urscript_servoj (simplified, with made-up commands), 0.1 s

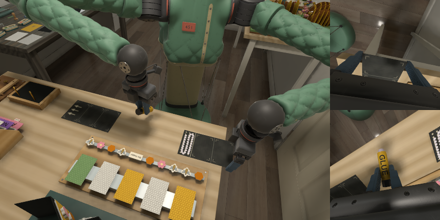R joints 122 55 -122 126 -77 70 -83, 618 -228 69, 0 9 -100, 55 83 8, 21. L joints 88 39 -89 104 93 -83 -42, 755 83 9, -4 -14 -99, 96 -29 0, 107. Torso joints 542. Camera 1097 -152 585, -68 0 -73, -2 100 3
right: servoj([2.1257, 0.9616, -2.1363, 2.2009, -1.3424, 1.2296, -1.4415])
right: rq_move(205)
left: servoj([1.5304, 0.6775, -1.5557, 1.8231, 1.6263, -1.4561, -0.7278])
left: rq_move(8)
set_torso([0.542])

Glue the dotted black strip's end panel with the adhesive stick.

right: servoj([2.1001, 1.0088, -2.1342, 2.1454, -1.1894, 1.2739, -1.5409])
right: rq_move(254)
left: servoj([1.5286, 0.6776, -1.5568, 1.8228, 1.6247, -1.4544, -0.7284])
left: rq_move(30)
set_torso([0.543])
